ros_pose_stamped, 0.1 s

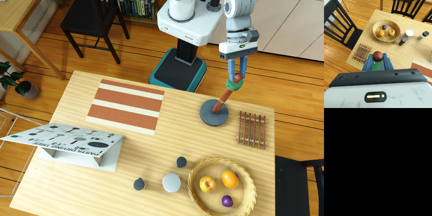R 495 431 1162, 46 45 -77, 70 -71 1, 29. Base. Camera 924 382 1719, -32 -20 -93, -50 87 -2
pose: {position: {x: 0.4945, y: 0.4306, z: 1.1621}, orientation: {x: -0.869, y: -0.357, z: -0.317, w: 0.126}}
gripper: {position: 0.0286}
base: {forward: 0.0000, left: 0.0000, turn_left: 0.000}

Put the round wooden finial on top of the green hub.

pose: {position: {x: 0.4746, y: 0.4363, z: 1.1562}, orientation: {x: -0.864, y: -0.371, z: -0.312, w: 0.134}}
gripper: {position: 0.0000}
